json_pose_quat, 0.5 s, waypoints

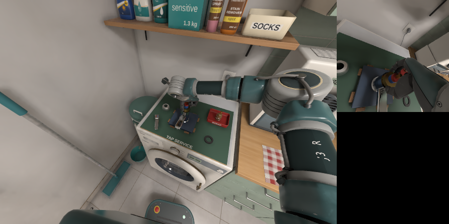R 598 5 134, -1 1 -100, 80 -60 -1, 39, tips 16 20 124, 24 74 125, 6 73 125, -10 40 61, -21 39 55. Base. Head 12 48. Camera 131 14 602, 65 13 -75, 20 -98 0
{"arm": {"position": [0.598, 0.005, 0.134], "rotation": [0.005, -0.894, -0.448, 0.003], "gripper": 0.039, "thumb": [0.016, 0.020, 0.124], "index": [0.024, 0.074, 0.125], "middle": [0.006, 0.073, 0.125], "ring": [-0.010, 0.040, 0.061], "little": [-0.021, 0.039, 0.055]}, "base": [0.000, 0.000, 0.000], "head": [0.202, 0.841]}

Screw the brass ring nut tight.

{"arm": {"position": [0.599, 0.004, 0.133], "rotation": [0.002, -0.986, -0.166, 0.004], "gripper": 0.024, "thumb": [0.018, 0.033, 0.122], "index": [0.022, 0.066, 0.124], "middle": [0.007, 0.067, 0.123], "ring": [-0.010, 0.041, 0.057], "little": [-0.021, 0.041, 0.051]}}
